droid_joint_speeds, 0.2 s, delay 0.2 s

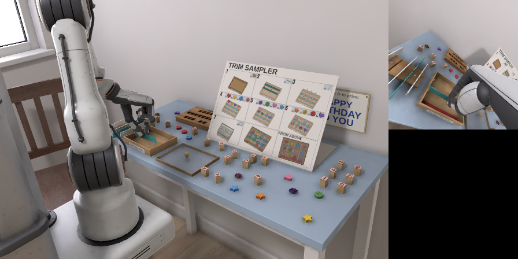R joints -57 6 127 -70 61 84, 421 297 56, 2 -16 -99, 98 -18 5, 0, tips 22 57 176, 23 75 178, 9 64 89, -14 62 80, -32 60 72. Torso joints 418. Base. Camera -289 -693 623, 63 64 -43, 68 -73 -8

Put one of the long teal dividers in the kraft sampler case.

[0.04, -0.06, 0.10, -0.02, -0.18, 0.13, 1.00, 0.000, 0.000, 0.000, 0.000, 0.000, 0.000, 0.000, 0.000, 0.000, 0.000, 0.000, 0.000, 0.000, 0.000, 0.000, 0.000, 0.000, 0.000, 0.00]
